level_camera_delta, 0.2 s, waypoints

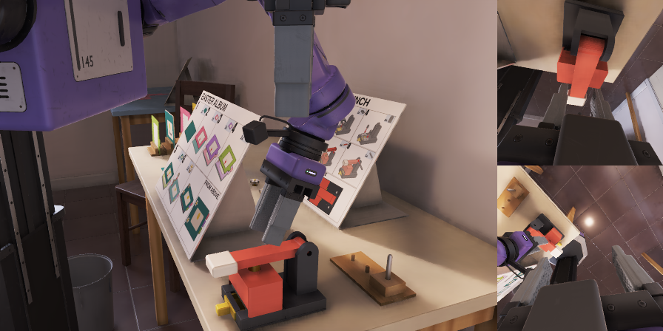R 44 56 404, 0 100 0, -16 0 -99, 94. L 25 278 566, -37 92 -14, 36 0 -93, 37. Base. Camera 1190, 0 30 95, 100 1 0

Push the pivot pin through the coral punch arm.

R503500503 L501494502500500500500 B500500500
